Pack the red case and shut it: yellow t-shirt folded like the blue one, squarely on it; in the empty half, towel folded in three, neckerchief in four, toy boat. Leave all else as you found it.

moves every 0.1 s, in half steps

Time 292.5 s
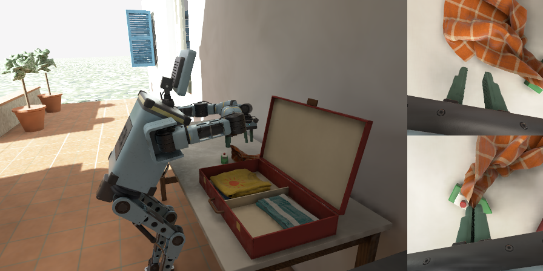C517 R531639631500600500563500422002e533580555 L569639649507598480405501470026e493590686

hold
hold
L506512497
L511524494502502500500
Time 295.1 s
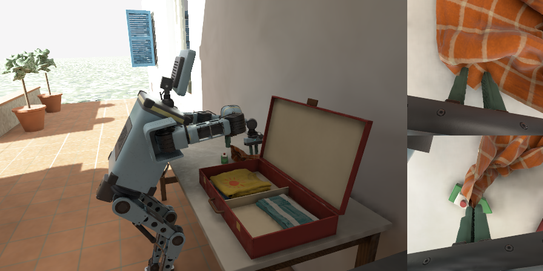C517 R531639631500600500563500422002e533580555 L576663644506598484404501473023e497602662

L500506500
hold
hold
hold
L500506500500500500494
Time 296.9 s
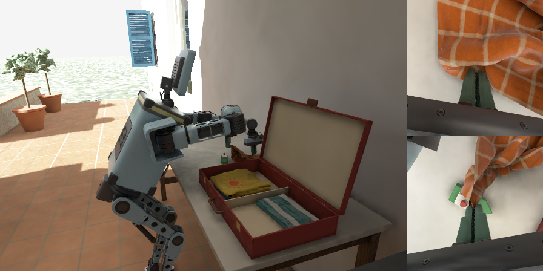C517 R531639631500600500563500422002e533580555 L577663644506598484404501473003e497601661

L500506500500500500504
hold
L500506500500500500495
hold
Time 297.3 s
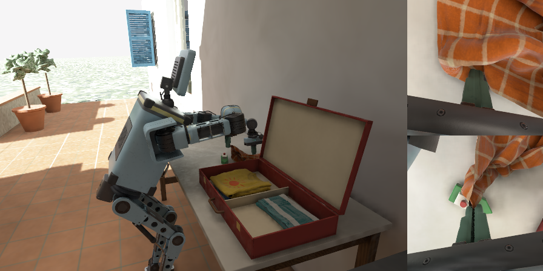C517 R531639631500600500563500422002e533580555 L577663644506599484404501473000e497601661

hold
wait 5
L498500500
L498494500
L498486500
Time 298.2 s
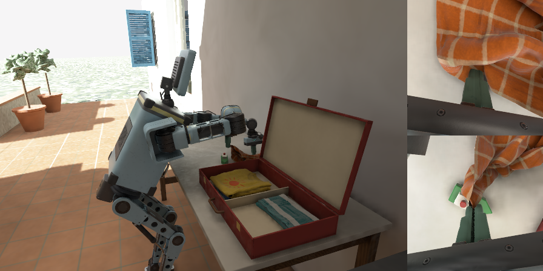C517 R531639631500600500563500422002e533580555 L576663644506599484404501473000e497601663

L498478500
L498476502
L498478500
L498482500
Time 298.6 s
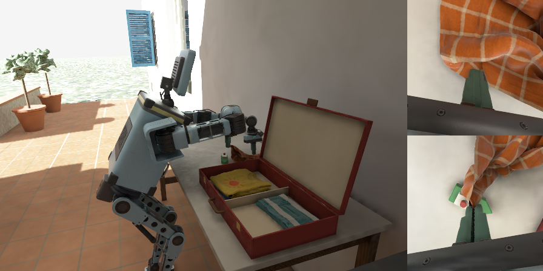C517 R531639631500600500563500422002e533580555 L576658644506599484404501473000e497599666

L498484502
hold
hold
hold
hold
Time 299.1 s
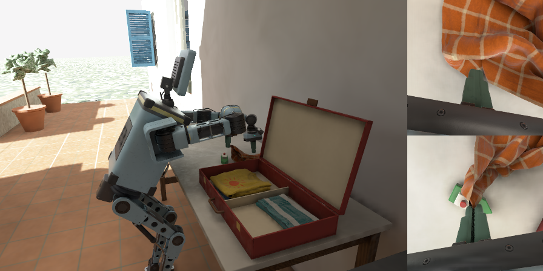C517 R531639631500600500563500422002e533580555 L576656645506599484404501473000e497598668

hold
L500500498498500500510
L502500498496500499509
L502500500496500499500
L504500501496498499505
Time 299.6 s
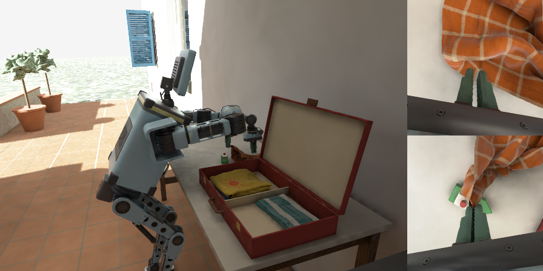C517 R531639631500600500563500422002e533580555 L576656644506598482404501473008e497599668

L504500499496498499500
L504500497494498499506
L504500499494498499500
L504500501493500497506
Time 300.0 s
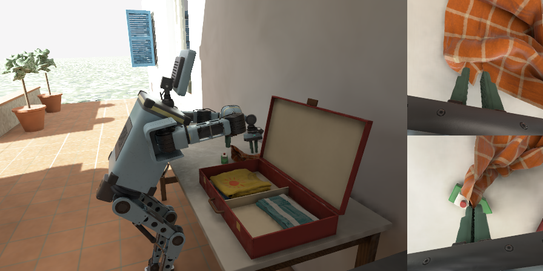C517 R531639631500600500563500422002e533580555 L577656644507597478404501472019e497599669

L504502499493500497500
L504502499494498499507
L504500497494498499500
L506500497493498497506
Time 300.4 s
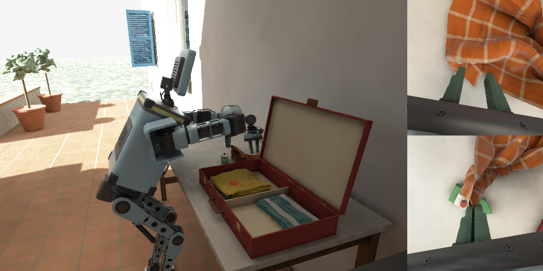C517 R531639631500600500563500422002e533580555 L578656644509596473404501471032e496600670

L504502499493498497500
L504506499494500499500
L504508499496500499500
L504512497
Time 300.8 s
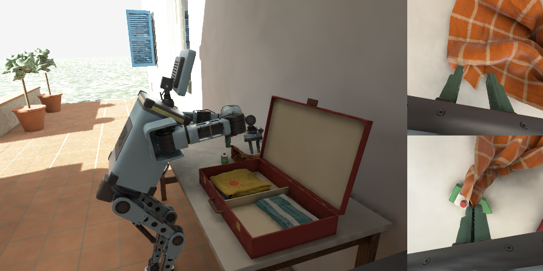C517 R531639631500600500563500422002e533580555 L579657644511595469405501470038e496601670

L504514499
L504516497500500500503
L502516500
L500514500
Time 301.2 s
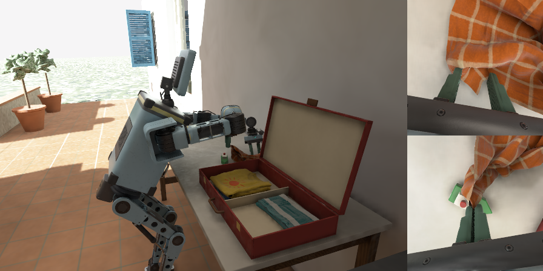C517 R531639631500600500563500422002e533580555 L579660643511594469405501470041e497602667

L500514500
L500512500
L500508500500500500497
L500502502500500500509
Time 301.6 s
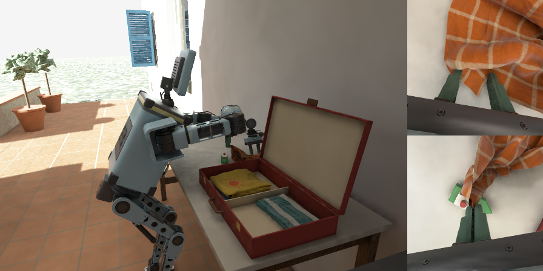C517 R531639631500600500563500422002e533580555 L579663643511594469405501470038e497603666

hold
hold
hold
hold
L502502500
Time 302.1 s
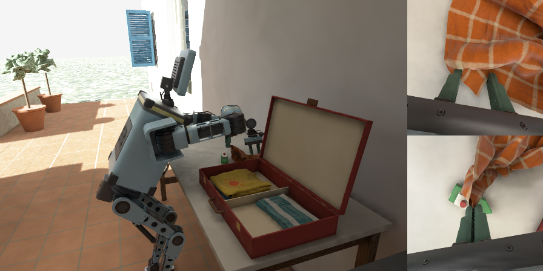C517 R531639631500600500563500422002e533580555 L579663644511594469405501470040e497603665

L502504498
L500506498
L500506498
L500508498
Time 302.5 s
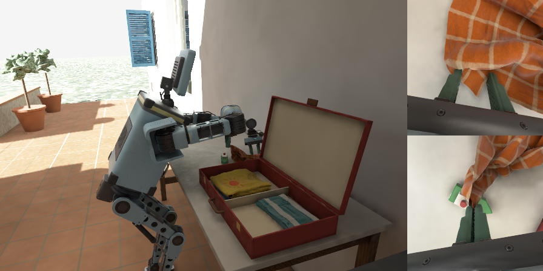C517 R531639631500600500563500422002e533580555 L579663643511594469405501470040e497603664

hold
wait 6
L500510498500500500495
hold
L502508498
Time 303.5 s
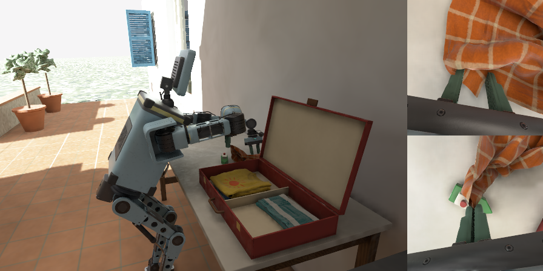C517 R531639631500600500563500422002e533580555 L579663643511594469405501470035e497603664

L502508500
L502508500500500500496
hold
hold
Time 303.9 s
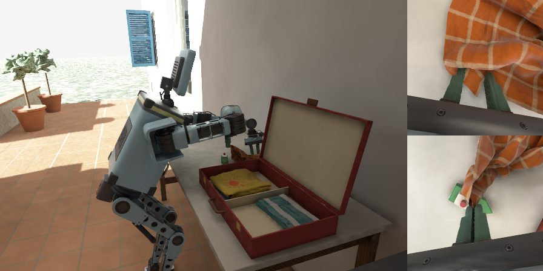C517 R531639631500600500563500422002e533580555 L579663643510594469405501470031e497603662

L502510500
L502510500500500500496
hold
L502508500
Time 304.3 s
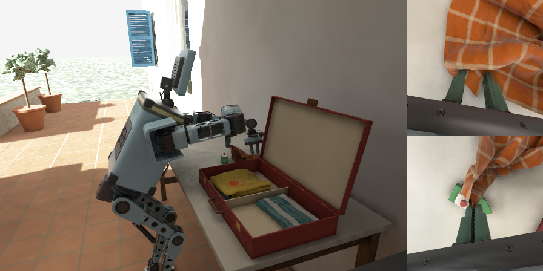C517 R531639631500600500563500422002e533580555 L579663643510594469405501470028e497602661

hold
L502508500500500500495
hold
hold
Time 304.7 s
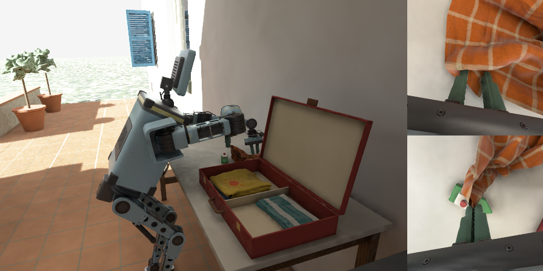C517 R531639631500600500563500422002e533580555 L579663643510594469405500470023e497602660

L502510500
L502510500500498500496
hold
hold
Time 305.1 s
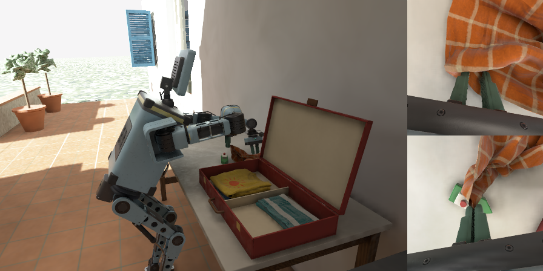C517 R531639631500600500563500422002e533580555 L579663643510594469405500470020e497602659

L500508500
L500508500502500500495
hold
L500510500
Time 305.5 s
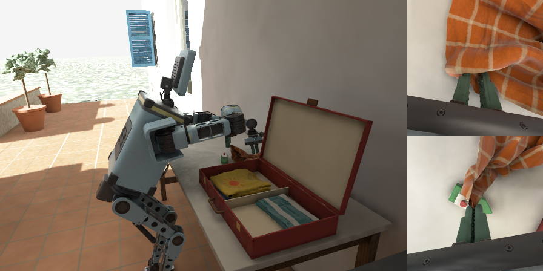C517 R531639631500600500563500422002e533580555 L579663643510595469405501470015e497602659

hold
L500510500500500500496
hold
hold
hold
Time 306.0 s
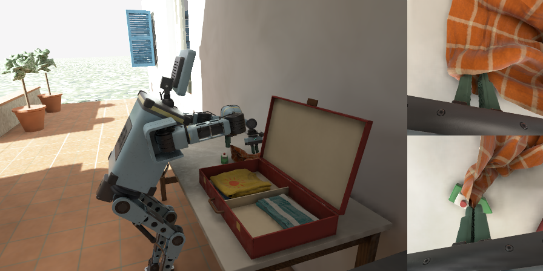C517 R531639631500600500563500422002e533580555 L579663643510595469405501470012e497602660

L500508500500500500497
L500508500500500500505
hold
L500510500500500500490
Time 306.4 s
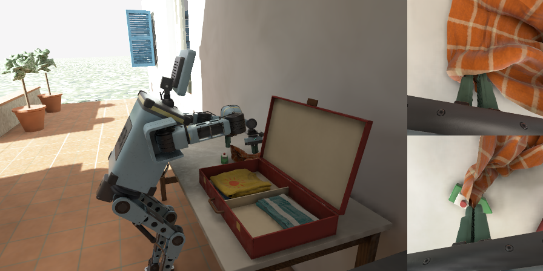C517 R531639631500600500563500422002e533580555 L579663643510595469405501470003e497602661

L500510500500500500497
L500510502500500500505
L500510502500500500495
hold
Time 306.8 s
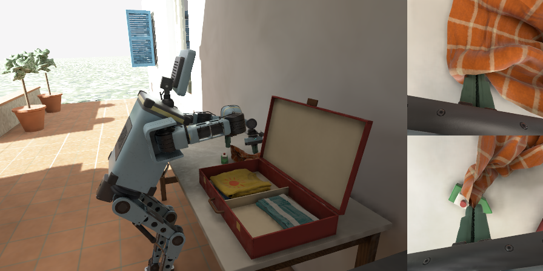C517 R531639631500600500563500422002e533580555 L579663643511595469405501470002e497602661

hold
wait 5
R502490498500492500500 L497492509
R503478493500486500500 L492474515500498500500
R503472493500484500500 L489460520
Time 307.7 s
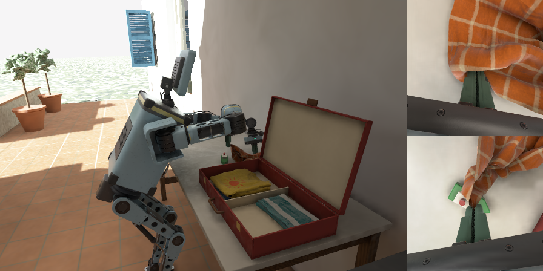C517 R531637631500600500567500426002e533579554 L579660645511595470405501470002e496603669

R499474494500484500500 L487456518
R499472492500484500500 L488456516
R503472491498484500500e497480492 L489458518
R511470494500482498500e497478492 L484452529504500499500
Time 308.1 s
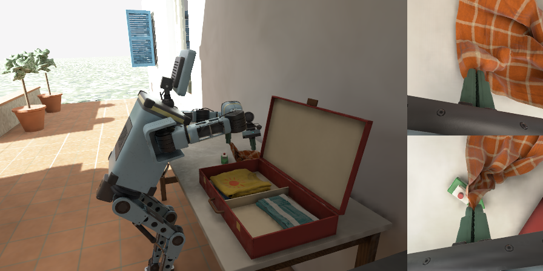C517 R532631629500600500575500434002e533576552 L576651648511595470405501470002e494600679

R515470495499480494500e497482494 L478448540508498499500
R517468495499478494500e497482492 L475446545510498498500
R517468495499476494500 L473448545510500498500
R520466497501476494500 L472446543510500496500
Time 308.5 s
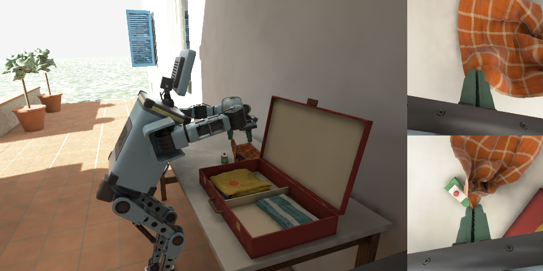C517 R535624628504600500585497447002e532572551 L571640658513596476405505469002e490595692

R520466497501476494500 L472446543510500496500e477464548
R518468497499478494500 L472446543510500498500e478466540
R517468495499478494500 L473444545510500498500e479466536
R518468497501476492500 L475446545510500498500
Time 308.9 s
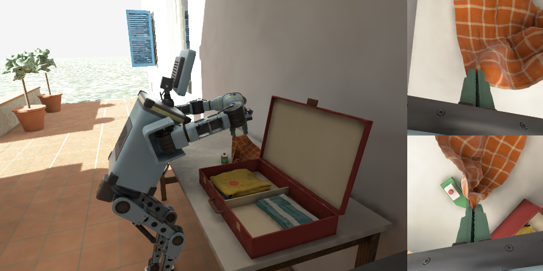C517 R539617627508600501593493463002e531569550 L565628667515597483405509469002e485588701

R520466497501476492500 L475446545510498496500
R517466495499478494500 L474446543510498496500
R520466497499478494500 L474446543510500496500
R521466503499478494500 L475450532510500498500
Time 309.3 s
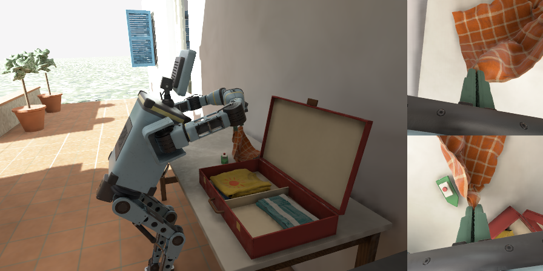C517 R543610627513599504597488479002e531566549 L559616676518598491406514470002e480582708

R526462508499478494500 L476452524508498499500
R526462510497478494500 L477454518508498497500
R528462510497478492500 L477454518508500497500
R526462512497478492500 L479454518508500497500
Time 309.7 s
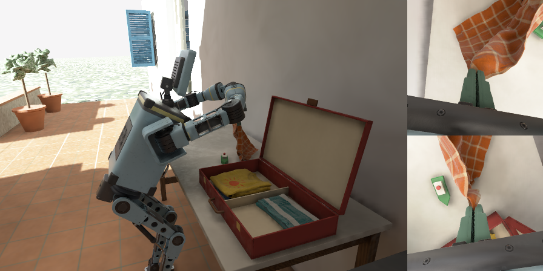C517 R549602629516599505599484496002e529563551 L554606681520598497406518470002e476577711

R526462510497480492500 L479454520508498499500
R526462512497480492500e488478516 L477454518508498499500e479470507
R528462512499478492500 L477454518508498497500
R526460512499478494500 L477452520508498497500
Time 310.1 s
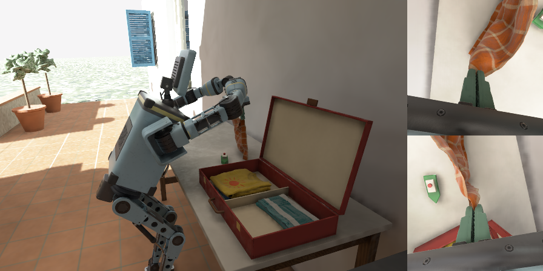C517 R554594631521598506597479511002e527559555 L549596685522598503407521470002e473571713

R526462512497478494500 L479452518508500497500
R528460510497480492500 L479454518508500497500
R526464510497480492500 L479456518508498497500
R515478506 L486474512
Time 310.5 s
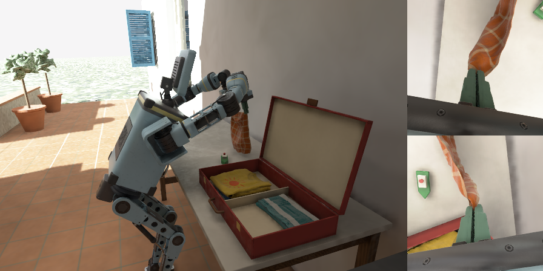C517 R560585634524597508593475527002e524557560 L544586689524597508408525471002e469567715

R505492503500496498500
L500502500
hold
hold
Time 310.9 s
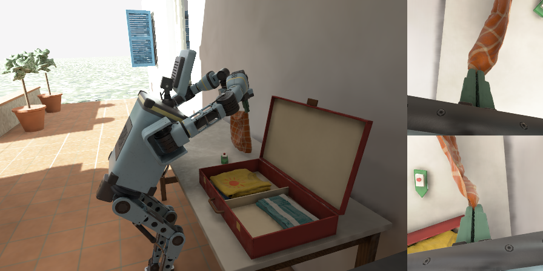C517 R561584634525597508592474529002e524556560 L544585689524597509408526470002e469566715

hold
hold
hold
hold
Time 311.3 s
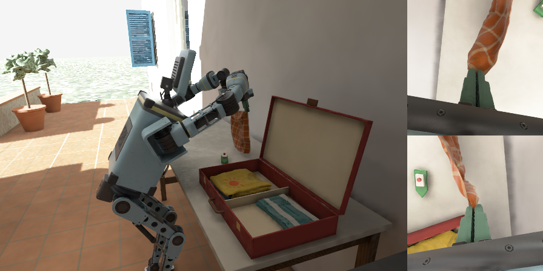C517 R561584634525597508592474529002e524556560 L544585689524597509408526470002e469566715

hold
hold
B500501500
B500504500
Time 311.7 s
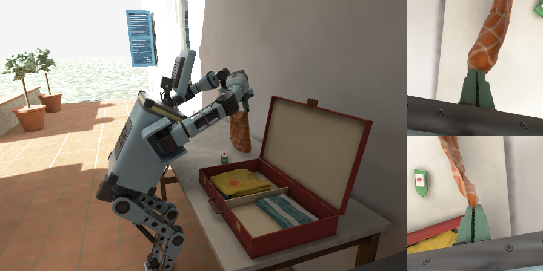C517 R561584634525597508592474528002e524556561 L544585689524597509408526470002e469566715

B499508500
B499512500
B499516500
B499519500
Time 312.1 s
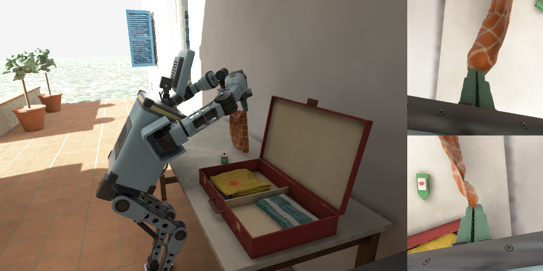C517 R559584638525597508592474528002e522556565 L542585693524597509408526470002e467566719

B499523500
B499526500
B498528500
L500500502 B498530500
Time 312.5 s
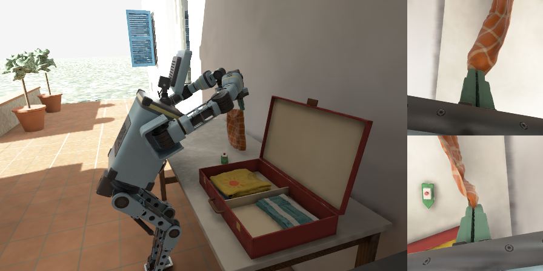C517 R555585649525597508592474529002e518556575 L538585704524597509408525470002e463566729

R500500498 B498533500
B498535500
B498536500
B498537500
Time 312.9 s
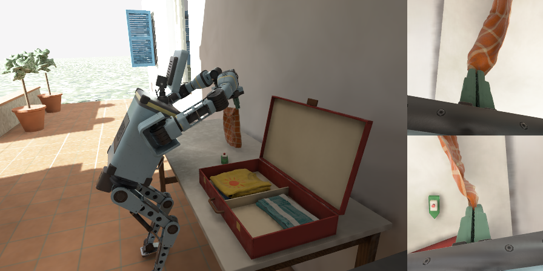C517 R550585662525597508592474529002e513556588 L533585717524597509408526470002e458566743

B498539500
B498539500
B498539500
B498539500
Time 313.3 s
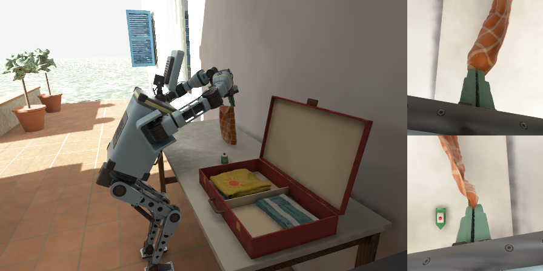C517 R544585678525597508592474529002e507556604 L527585733524597509408526470002e452566759

B498539499
B498538499
B498536500
B498534500
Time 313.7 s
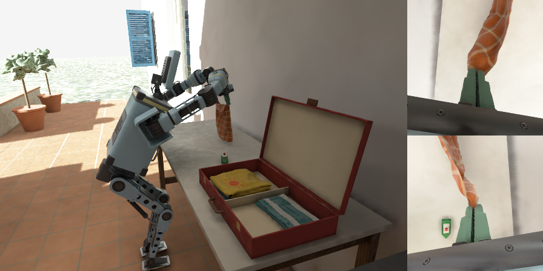C517 R538585693525597508592474528002e502556619 L522585748524597509408526471002e447566774

B498533500
B498531500
B498528500
B498525500
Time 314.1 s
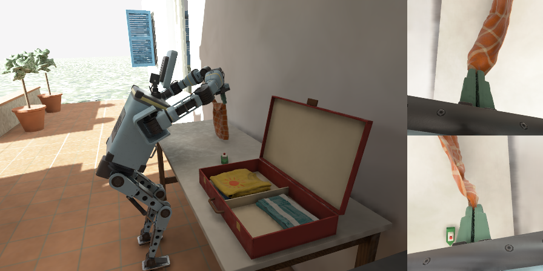C517 R534585706525597508592474528002e497556632 L517585761524597509408526471002e442566787

B499522500
B499519500
B499516500
B499512500
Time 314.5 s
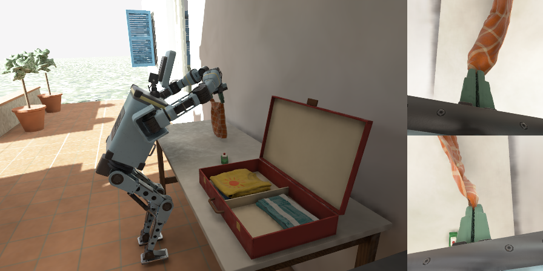C517 R531585714525597508592474528002e494556640 L514585769524597509408525471002e439566795

B500508500
B500504500
hold
hold
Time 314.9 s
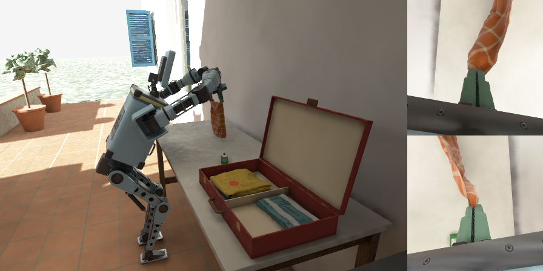C517 R530585716525597508592474528002e493556642 L513585771524597509408525471002e438566797

hold
hold
hold
hold
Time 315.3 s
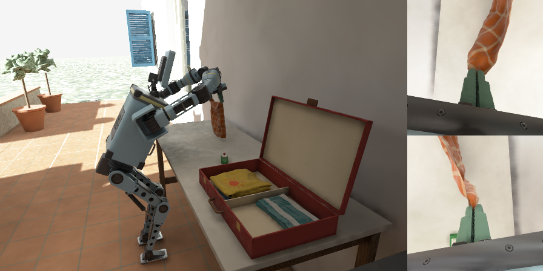C517 R530585716525597508592474528002e493556642 L513585771524597509408526471002e438566797

hold
hold
R500500498
R501500496
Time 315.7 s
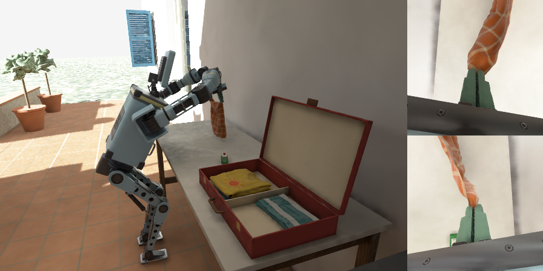C517 R530585715525597508592474528002e493556642 L513585771524597509408526471002e438566797

R505500491
R504500489
R504500487
R504500489
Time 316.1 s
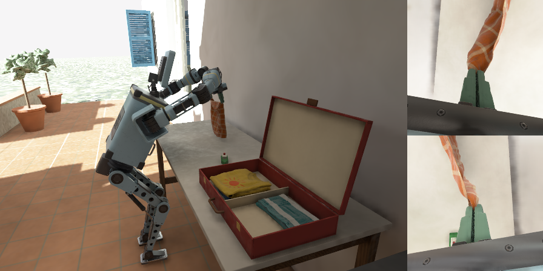C517 R531585713525597508592474528002e494556640 L513585771524597509408526471002e438566797

R504500489
R502500489
R502500489
R504500489
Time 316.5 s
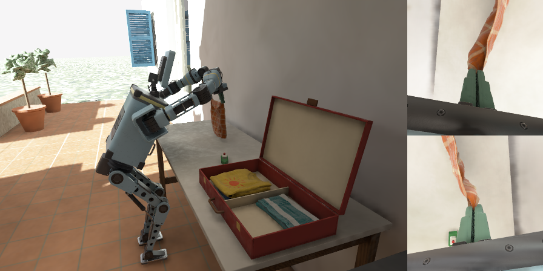C517 R532585711525597508592474528002e495557637 L513585771524597509408526471002e438566797

R504500489
R504500487
R504500487
R504500489
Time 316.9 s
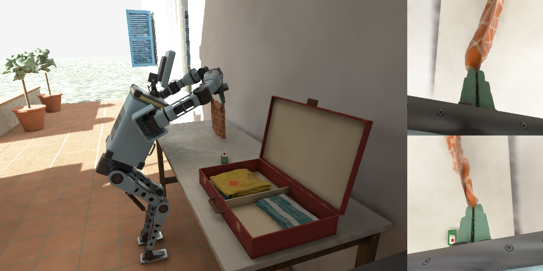C517 R532584709525597508592474528002e495557635 L513585770524597508408526471002e438566797

R500500500 L500500500
hold
hold
hold
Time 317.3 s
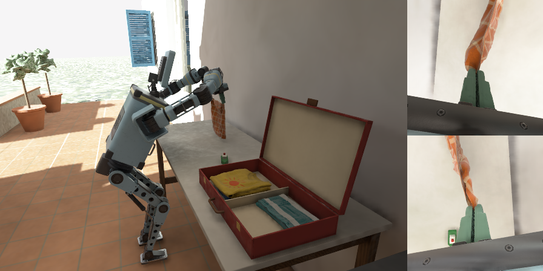C517 R532584709525597508592474528002e495557635 L513585770524597508408526471002e438566797

hold
hold
hold
hold
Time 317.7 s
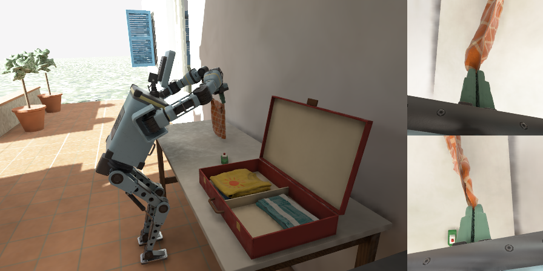C517 R532584709525597508592474528002e495557635 L513585770524597508408526471002e438566797

hold
hold
hold
hold
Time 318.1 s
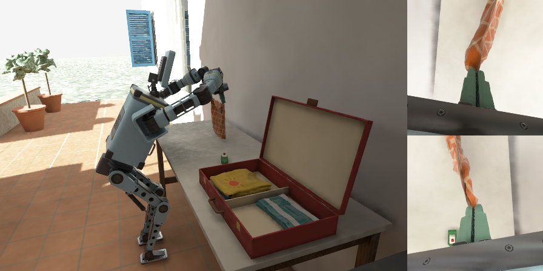C517 R532584709525597508592474528002e495557635 L513585770524597508408526471002e438566797

hold
hold
hold
hold
